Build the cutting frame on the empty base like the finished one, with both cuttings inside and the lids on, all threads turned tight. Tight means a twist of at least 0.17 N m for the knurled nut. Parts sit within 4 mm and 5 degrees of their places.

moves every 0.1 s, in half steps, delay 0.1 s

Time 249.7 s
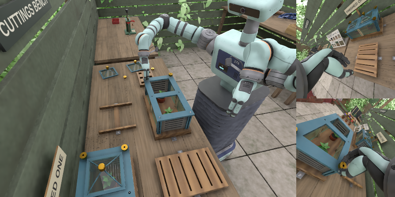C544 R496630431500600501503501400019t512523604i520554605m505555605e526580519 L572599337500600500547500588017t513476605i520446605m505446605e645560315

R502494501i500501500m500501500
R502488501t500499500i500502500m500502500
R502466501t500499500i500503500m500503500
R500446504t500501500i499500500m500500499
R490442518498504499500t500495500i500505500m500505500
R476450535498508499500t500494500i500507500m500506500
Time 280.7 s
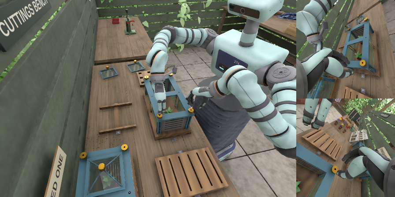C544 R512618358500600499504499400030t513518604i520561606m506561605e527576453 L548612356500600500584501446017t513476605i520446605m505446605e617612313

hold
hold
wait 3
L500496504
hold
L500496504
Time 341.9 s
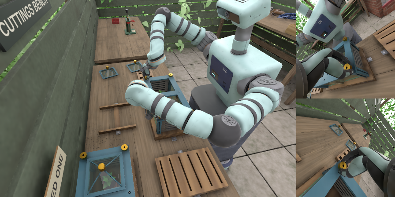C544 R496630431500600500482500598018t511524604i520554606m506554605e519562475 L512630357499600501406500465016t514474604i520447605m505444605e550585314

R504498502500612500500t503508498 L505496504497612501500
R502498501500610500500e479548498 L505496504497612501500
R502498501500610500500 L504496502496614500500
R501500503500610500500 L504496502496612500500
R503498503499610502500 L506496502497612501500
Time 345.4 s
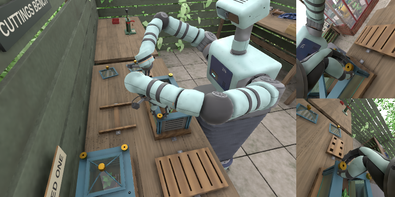C544 R496630431500600500497500600027t513520604i520559605m506559605e519563473 L512630358500600500402500480027t513480604i520441605m505441605e549583317

R504496502500390500500 L503498497500388500500
R504496502500390500500e512488558 L504498500500388500500
R504498502500390500500 L504498502500388500500
R501498503500390500500 L503498503499388502500
R501498503500390500500 L503498503501388503500
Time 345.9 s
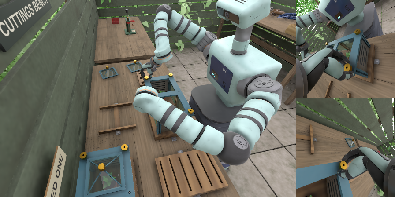C544 R497630431500600501410500544027t513520604i520559605m506559605e523559490 L512630357500600499471499404027t513480604i520441605m505441605e563602299

R503498503498390499500 L501496503501388503500
R502498505498388499500t500504500i500496500m500495500 L501496503501388503500t500496500i500505500m500505500
R500498504498388499500 L503496503501388503500m500501500
R500496504498416499500i500496500m500495500 L503496503502414501500t500496500i500501500
R499496502497462501500t500503500m500500499 L503496503502460501500t500496500
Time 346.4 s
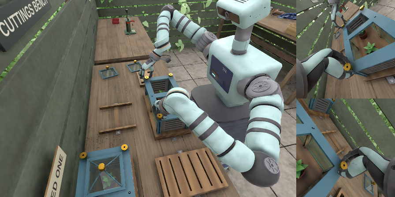C544 R497630431500600500414500448021t513523604i520557605m506556606e532567514 L512630357500600500565500424021t513477604i520444606m505442606e577606290

Rt500503501i499500500m500501500 L503498499
Rt500498501i499499500m500499500 Lt499500500i500502500m500502500
Rt500502499i499498499m500496499 Lt500496499i499505499m500504499
Rt501507498i500495499m500494499 Lt500497499
R501498503 Lt500496499
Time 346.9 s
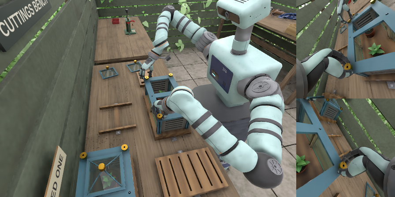C544 R497630431499600500416499445019t513524604i520556605m506555605e533567515 L512630357500600500568500427019t513475604i520445605m505443605e577606290

R501498503t500505499 Lt500495498
Lt500494498m500503499
Rt500506498 Li500504499
hold
Lm500504499
R502498501501508498500 L502496501500508500500t500494499
R503498499501548498500 L502498501500546500500
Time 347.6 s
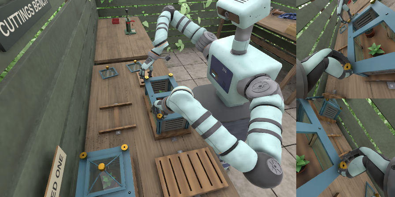C544 R497631431500600500416499446018t513524604i520555605m506554605e532567514 L512630357500600500568500426018t513475604i520445605m505444605e577606290

R503498499500588500500m499496498 L503498499498588499500
R501498498500608500500t502508498i499496499 L501498498500608500500t500492498
R501498498500612500500 L500498500500612500500i499504499
R503498499502614501500 L500498500500614500500
R504496500502614501500 L501498503499614502500
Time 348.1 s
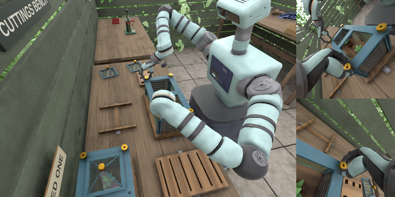C544 R496631431501600499405501530018t512524604i520555605m505554605e523561492 L512630357500600500486500401017t513475604i520445605m505444605e564601298

R503496499500612500500 L501498503499612502500
R502498501500612500500 L501498503499612502500
R502498501502612501500 L502498505499612502500
R502496501502612501500 L503498503497612501500
R502498501500612500500 L503498503497612501500
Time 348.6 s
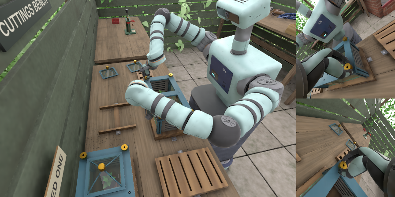C544 R496631431500600500482500598018t512524604i520555605m505554605e519564474 L512630357500600501406500465017t513475604i520446605m505444605e549583316

R504498502500610500500 L503498503497612501500
R503498503499610502500 L504498502497612501500
R501498503499610502500 L504498502499614502500
R502498501498610499500e481572538 L504498500499614502500
R502498501498610499500 L504498500499614502500
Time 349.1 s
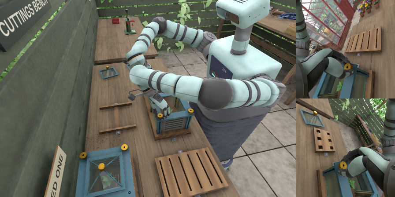C544 R496631431500600500584500554018t512524604i520555605m505554605e514577477 L512630358500600501431500573017t514475604i520446605m505444605e548566329

R503498503500610500500 L504498500499614502500e518470493
R503498503500610500500 L504498500499614502500
R504498502500612500500 L504498500499614502500
R504500500499612502500 L504498500499614502500
R504498500499612502500 L504498500500614500500
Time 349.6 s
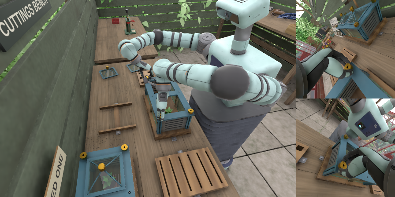C544 R496631431500600500593500462018t512524604i520555605m505554605e516601497 L512630358500600500521500598018t514475604i520446605m505445605e556558322

R503498499499612502500e534576563 L503498497500614500500
R503498499499612502500 L503498497502614501500
R503498499497612501500i499495499 L504498500502614501500
R503498497497612501500 L503498499502612501500
R503498497499604502500t502505499i499496499e527530527 L503498497502606501500t498493498i500502499m500502499
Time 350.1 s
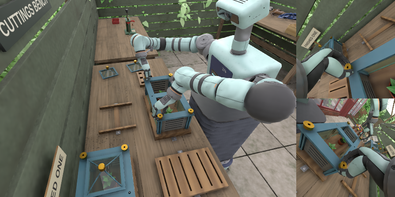C544 R496631432500600500510500401018t512524604i520555605m505554605e526617512 L512630358501600499596500528018t514475604i520446605m505445605e573562302

R503498497499566502500t501502500i500499500m500499500 L503498497502570501500t499498500i500501500m500501500
R503498497499520502500t500499500i500501500m500501500 L503496499503524503500t500501500i499500500m500499500
R503498499499460502500t500499500i500502500m500502500 L502498501502462501500t500502500i499500500
R503498499502412501500t500498500i500502500m500502500 L502498501502412501500t499502500i500499500m500498500
R500498500502392501500i500502500m500502500 L501498503502392501500t499503500i500498500m500498500
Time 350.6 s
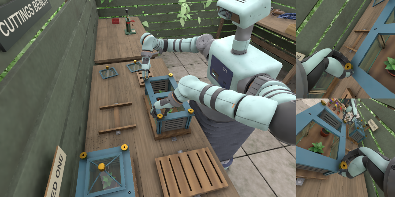C544 R497631432500600500493500400021t512522604i520556605m505556605e526617512 L512630357501600500599499511021t515477604i520444605m505443605e573562302

R500496500499386502500 L503496503500388500500m500498500
R503496499497386501500 L503496503499388502500
R503496497499388502500i500501500m500501500 L504498502499388502500i500499500
R501496498501388503500t501499500m500501500 L502498501500388500500t499501500
R502494496501386503500t501498500m500501500 L502498501500388500500
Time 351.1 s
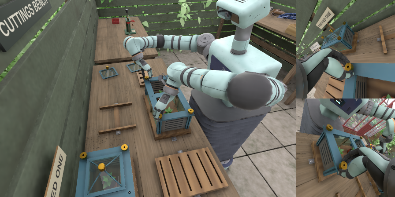C544 R496631432500600500584500446024t512521604i520558605m505558605e516600496 L512630358500600500538500592025t514479604i520442605m506441605e556559322

R503494497500388500500 L503498499500388500500t499501500
R503496497500388500500 L503498499500388500500
R503496497501388503500 L503498499500390500500
R504496500501386503500 L503498499500390500500
R504498500499386502500 L504498500500390500500e481556488
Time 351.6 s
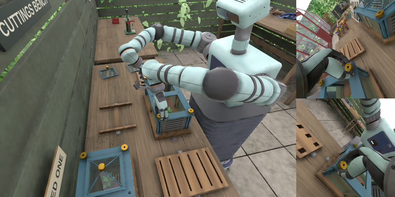C544 R496631431500600500581500558027t512519604i520559605m505559605e514576477 L512630358500600500428500569027t513480604i520441605m506441605e548566329

R504498500500388500500 L503498499500390500500
R504498500502388501500 L501498498500390500500
R504496500502388501500e514464497 L503498499500390500500
R504496500500388500500 L504498500499388502500
R502498501500388500500 L504498500499388502500
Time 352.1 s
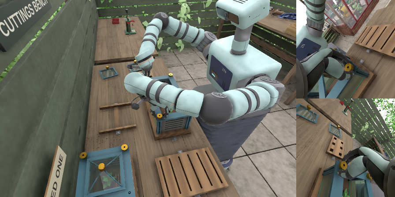C544 R496631431500600500497500600027t512519604i520559605m505559605e519563474 L512630358500600500402500480027t513480604i520441605m506441605e550585315

R504498502500388500500 L504498500502388501500
R504496502500390500500 L503500499502388501500
R503496503500390500500 L502498501500388500500
R503496503500390500500 L503498503500388500500
R503498503498390499500 L503498503501388503500e563550455
